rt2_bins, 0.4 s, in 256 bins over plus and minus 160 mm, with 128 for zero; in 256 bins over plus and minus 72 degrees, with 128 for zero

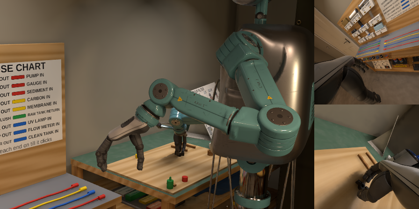R 432 -370 33, 0 0 -100, 6 -100 0, 34, tips 15 22 124, 23 72 125, 6 71 125. L 246 500 279, 0 1 -100, -87 -50 0, 77, tips 15 -1 124, 24 -93 126, 7 -93 126. Base. Camera -258 1374 658, 42 -89 -21, -90 -43 3

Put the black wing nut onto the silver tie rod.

0 128 128 123 128 128 128 165 128 129 128 128 127 128 128 128 128 128 128 128 128 128 128 51 128 128 128 128 128 128 128 128 128 128 128 128
